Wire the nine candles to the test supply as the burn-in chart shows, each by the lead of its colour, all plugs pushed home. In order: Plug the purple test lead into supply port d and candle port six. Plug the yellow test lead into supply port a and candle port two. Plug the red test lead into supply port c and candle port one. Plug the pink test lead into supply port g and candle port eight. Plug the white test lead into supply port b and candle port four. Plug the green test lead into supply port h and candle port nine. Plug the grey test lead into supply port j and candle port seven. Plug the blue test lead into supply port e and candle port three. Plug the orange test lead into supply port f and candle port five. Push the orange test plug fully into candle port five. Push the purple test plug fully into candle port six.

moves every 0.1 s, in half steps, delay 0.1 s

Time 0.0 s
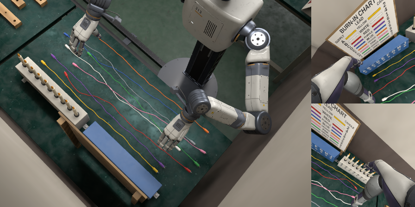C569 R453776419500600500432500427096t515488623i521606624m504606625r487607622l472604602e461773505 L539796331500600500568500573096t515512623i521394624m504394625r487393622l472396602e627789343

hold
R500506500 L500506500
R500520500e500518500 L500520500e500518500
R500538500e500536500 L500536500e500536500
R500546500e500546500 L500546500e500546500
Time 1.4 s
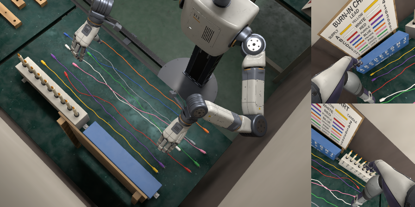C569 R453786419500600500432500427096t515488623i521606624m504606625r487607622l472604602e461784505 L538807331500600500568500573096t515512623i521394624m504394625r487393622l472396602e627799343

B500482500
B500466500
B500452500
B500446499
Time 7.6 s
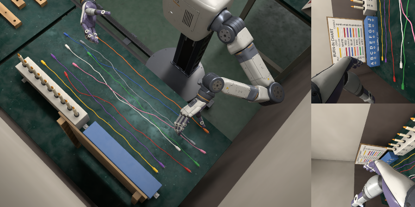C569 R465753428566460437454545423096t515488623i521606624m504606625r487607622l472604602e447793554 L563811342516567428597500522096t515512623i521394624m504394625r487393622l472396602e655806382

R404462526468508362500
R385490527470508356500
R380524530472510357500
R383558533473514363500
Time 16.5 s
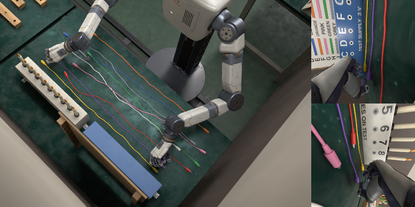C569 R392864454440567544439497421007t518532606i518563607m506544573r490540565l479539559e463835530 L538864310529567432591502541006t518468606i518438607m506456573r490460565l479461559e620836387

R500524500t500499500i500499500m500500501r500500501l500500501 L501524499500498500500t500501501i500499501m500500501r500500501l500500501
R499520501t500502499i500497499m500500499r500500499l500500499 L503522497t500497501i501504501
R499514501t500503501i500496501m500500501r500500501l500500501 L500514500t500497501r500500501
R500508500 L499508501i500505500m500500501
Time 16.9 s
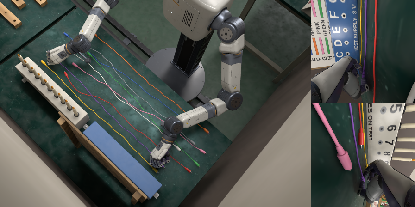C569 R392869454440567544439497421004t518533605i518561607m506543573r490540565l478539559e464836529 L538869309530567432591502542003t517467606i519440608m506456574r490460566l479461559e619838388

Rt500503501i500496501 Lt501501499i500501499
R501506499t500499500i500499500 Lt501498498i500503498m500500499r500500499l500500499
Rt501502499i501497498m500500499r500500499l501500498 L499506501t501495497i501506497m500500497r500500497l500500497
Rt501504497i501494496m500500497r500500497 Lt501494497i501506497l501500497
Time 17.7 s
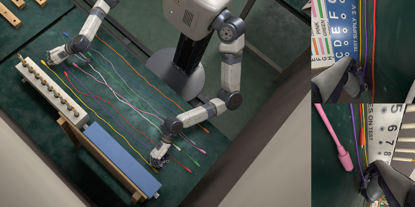C569 R392869454440567544439497421001t517535606i518558607m506543570r490540563l479539557e464836529 L538869310529567432591503542001t517465606i518442607m506456569r490460562l479460556e619838389

R501492499t503514493i503487493m500500497r500500497l500500498 L500492503t503486492i503513493m500500497r500500497l500500498
R504480499499496499500t503514492m500500497r500500497l500500498 L500480503503504500500t503485492m500500497l500499498
R504464499496488496500t502514492m500500497l500501498 L500470503506510500500t502488494i502510495m500500497r500499497l500499498
R504458499495478491500t501510495i502492496m500500497r500501497l500501498 L500464503508516503500t501492496i501506497m500500497l500499498
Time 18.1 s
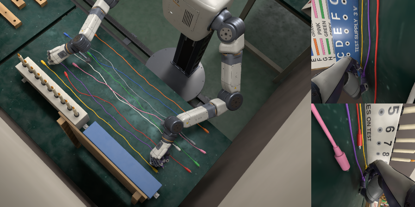C569 R393865453440568542441497419001t518535606i518557607m507544566r491540559l479539553e463835531 L537866310528568432592502539001t518465606i518443608m507456565r490460558l479460553e621836387

R501456499493472487500t500508496i501494497m500500497 L500464503513522505500m500499498
R503458497493466484500i501493497m500501498l500501499e472458549 L497464503517528506500r499499499l500499499
R504458496493466484500t501510495i501491496r499501499l500501499e472454546 L497464503518528505500i501507497m500499499
R509460489495464486500t501508496i501493496m500501499 L497466506517528503500t501490495i502509496r499498499
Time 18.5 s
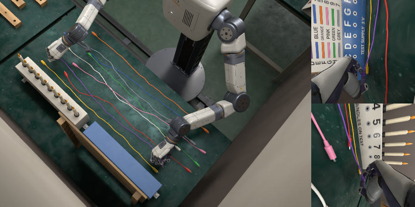C569 R393858452439574528457499410001t517535606i518557608m507544563r491541557l479540552e460830537 L537860311516574435597502525001t517465606i518442608m507456563r490459556l478459551e625831384

R512462483495464486500t502510495i502491495r499502499l500501499 L494464505516528502500t501488494i502510495
R516472476496464487500t502512494i502490494 L491470508513528502500t501489494i502509495
R516482471497466489500t502513493i503489494 L486474511511528500500i502510495
R519492465497466491500t501512493i502490494 L480480516508528500500i501509495
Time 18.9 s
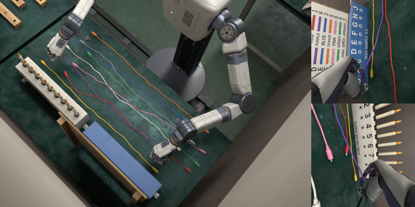C569 R396852448441580511481499402001t518535606i519557608m507545562r490543556l478542551e455822543 L535853313503580441600501507001t517465606i519443608m507455562r490457556l478458551e630823378

R519496465499464493500t502513493i501488493 L475486518507528499500t502491495i500507496
R522500465500464494500t502511494i498490494 L474494519504528499500t502493496i500506497
R521502464500466497500t502509495i500491495 L473498520503528500500
R522504462500466500500t502508496i501492496 L473500520500528500500
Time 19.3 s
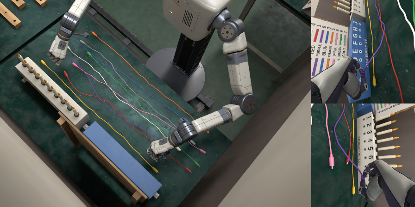C569 R401851439444583495508499400001t517535606i519557608m507545562r490543556l478542551e453818542 L529851317491583445599501485001t517465606i519443608m507455562r490457556l478458551e628819375

R522502462500464503500t502507496i501493496 L473502520499528501500
R522502465498464504500t501508496 L471502519496528501500
R522500465497466506500t502510495i501491495 L471504519494528503500
R521504464498466507500t502512494i502490494 L471504516491528503500
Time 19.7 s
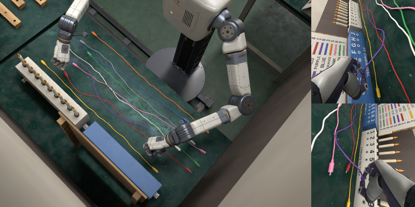C569 R405851433444581483529499404001t518535606i519557608m507545562r490543556l478542551e452817539 L523851320481582445595501468001t517465606i519443608m507455562r490457556l478458551e626819375

R518504461495464510500t501510494i501491495 L470504515490528504500
R512506461494464511500t501508496i501493496 L469506508489528505500
R505510462493466513500t501510495i501491495 L470510501487526507500
R495512463493466513500t501512493i502490494 L472512494488526508500
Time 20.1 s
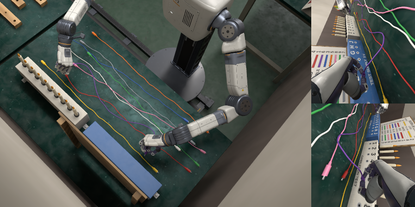C569 R408852424445577467551499414001t518535606i518557608m507545562r490543556l478542551e451818535 L517852323468577444587500450001t517465606i519443608m507455562r490457556l478458551e623820374

R487514466491464514500t501510494i502491495 L472514488487528510500
R484514474491468514500t501508495i502493496 L478512485487526510500
R486510483491474511500t501508496i501493497 L486510488488522508500
R493504493493482507500 L493504493491514505500
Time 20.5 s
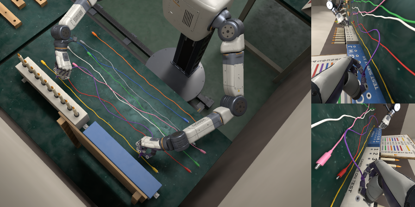C569 R406855417448569450569500428001t518535606i519557608m507545562r490543556l478542551e451820529 L511854320454570445576500436001t518465606i519443608m507455562r490457556l478458551e618822375

R497500497
hold
R500500500501500501500 L501500499
hold
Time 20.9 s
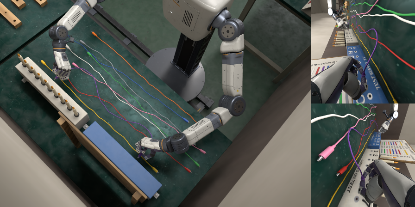C569 R405855417450567446573500432001t518535606i518557608m507545562r490543556l478542551e452821527 L510855320450567445573500432001t518465606i519443608m507455562r490457556l478458551e616823375

R500500500
L500500500
hold
hold
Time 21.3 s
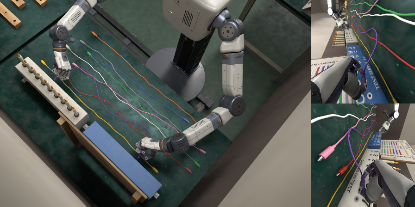C569 R405855417449567446573501432001t518535606i518557608m507545562r490543556l478542551e452821527 L511855320450567445574500432001t518465606i519443608m507455562r490457556l478458551e616823375

R495510494503492497500i502493496 L495510494501508499500t501492496i500507496
R492518488504486496500 L489518488503514497500
R490516487503488494500 L486516488501512499500
R493510490i501492496 L489510491
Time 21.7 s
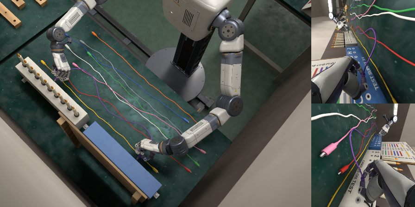C569 R404858415454569444578500437001t518535606i520557608m507545562r490543556l478542551e452821522 L509857318447568449569500428001t518465606i518443608m507455562r490457556l478458551e611823374

R496502496 L494502497
R499500499 L497500497
R497500497 L497500497
R496500496 L496500496
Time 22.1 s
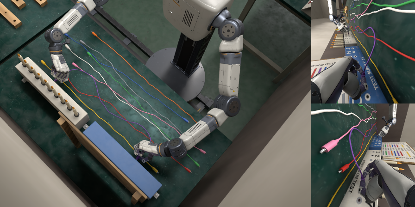C569 R404858414455569444578500437001t518535606i520557608m507545562r490543556l478542551e452821520 L508857317447568449569500427001t518465606i518443608m507455562r490457556l478458551e610823374

R495500494 L495500494
R495500494 L495500494
R495500494499500501500 L495500494t501490495i502509495
Rt501511495i501491495 Lt501488494i502511494
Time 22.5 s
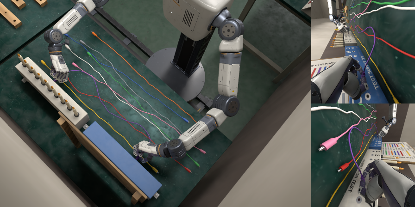C569 R403858413455569444578500437001t518535606i520557608m507545562r490543556l478542551e451821519 L507857317447568449569499427001t518465606i518443608m507455562r490457556l478458551e609823374

R497502497t501512493i501489494 Lt501487493i502512493
Rt501514492i501488493 Lt501485491i503514492
Rt501516491i502486492 Lt501483490i503515491
Rt501518489i503485490 Lt502482490i504516490
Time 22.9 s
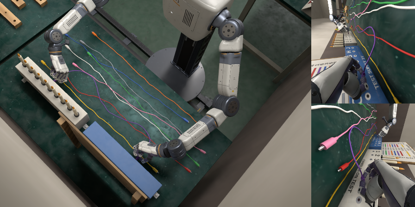C569 R403858413455569443578500437001t518535606i519557608m507545562r490543556l478542551e452821519 L507857317447568449569499427001t518465606i519442608m507455562r490457556l478458551e608823374

Ri503484490 Li503516490
hold
R496502496 L496502496
R493502493 L493502493
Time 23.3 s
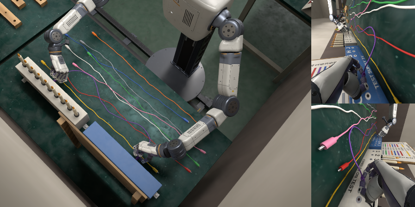C569 R403858413454569443578500437001t518535606i519557608m507545562r490543556l478542551e452821519 L507857316447568449569499427001t519465606i519443608m507455562r490457556l478458551e608823374

R490500490 L490502490
R488502487500502500500 L488502487
R486502485 L486504485
R485502484 L485504484500498503500
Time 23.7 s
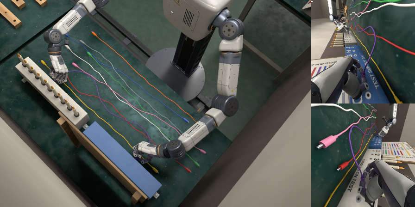C569 R402858413454569444577500437001t519535606i519557608m507545562r490543556l478542551e452821517 L507857316447568450569500427001t519465606i520442608m507455562r490457556l478458551e607822374

R484504483 L482504481
R481504480 L481502480
R482504481 L481502480
hold
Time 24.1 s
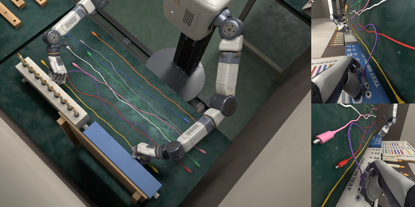C569 R401857411454569444577500437001t519535606i519557608m507545562r490543556l478542551e451820515 L505857314446567449569500428001t520465606i520442608m507455562r490457556l478458551e605822374

hold
R495502494t501513493i502487492 L495502494t500487493i502513493
R500500500t500505498i500495498 L500500500t500495498i501505498
R501496501t500499500i500501500 L501496501t500501500i500499500
